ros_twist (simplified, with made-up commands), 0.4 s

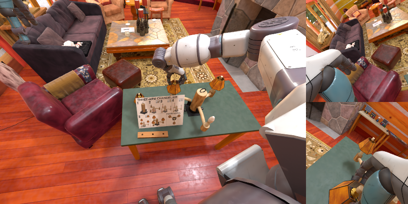R 632 -435 895, -3 -2 -100, -30 -95 3, 51, tips 21 21 153, 34 92 154, 9 92 155. L 687 167 1335, 0 0 -100, -100 0 0, 119, tips 22 14 152, 30 -130 154, 6 -130 154. Base. Camera 128 -30 1512, 54 -25 -81, -42 -91 0

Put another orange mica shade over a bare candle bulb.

right_twist: {linear: {x: -0.006, y: -0.006, z: 0.010}, angular: {x: 0.00, y: 0.00, z: 0.00}}
right_gripper: {position: 0.053}
right_thumb: {thumb_x: -0.003, thumb_y: -0.036, thumb_z: 0.005}
right_index: {index_x: 0.003, index_y: 0.017, index_z: 0.002}
right_middle: {middle_x: -0.001, middle_y: 0.020, middle_z: 0.005}
left_twist: {linear: {x: 0.000, y: 0.000, z: 0.000}, angular: {x: 0.00, y: 0.00, z: 0.00}}
left_gripper: {position: 0.119}
left_thumb: {thumb_x: 0.000, thumb_y: 0.000, thumb_z: 0.000}
left_index: {index_x: 0.000, index_y: 0.000, index_z: 0.000}
left_middle: {middle_x: 0.000, middle_y: 0.000, middle_z: 0.000}
cmd_vel: {linear: {x: 0.000, y: 0.000}, angular: {z: 0.000}}
